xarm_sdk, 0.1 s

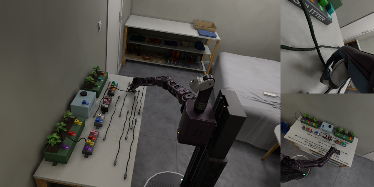R 469 -619 6, -26 -20 -95, 60 -80 0, 1, tips 15 26 91, 16 44 92, 5 36 62, -8 33 55, -18 32 50. Base. Camera 351 944 1075, 3 -82 -57, -99 -12 12
arm.set_servo_cartesian([469.2, -618.8, 6.4, 179.8, 18.8, 36.8])
arm.set_gripper_position(12)
arm.move_thumb(14.7, 26.0, 91.0)
arm.move_index(16.1, 43.5, 92.0)
arm.move_middle(5.2, 36.0, 62.2)
arm.move_ring(-8.2, 33.1, 55.4)
arm.move_little(-17.8, 32.3, 49.9)
base.move(0.0, 0.0, 0.0)

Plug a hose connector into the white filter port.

arm.set_gripper_position(0)
arm.move_thumb(16.2, 39.1, 84.8)
arm.move_index(18.7, 32.5, 84.3)
arm.move_middle(5.2, 36.0, 59.7)
arm.move_ring(-8.3, 33.6, 52.9)
arm.move_little(-17.3, 32.8, 47.9)
base.move(0.0, 0.2, 0.0)
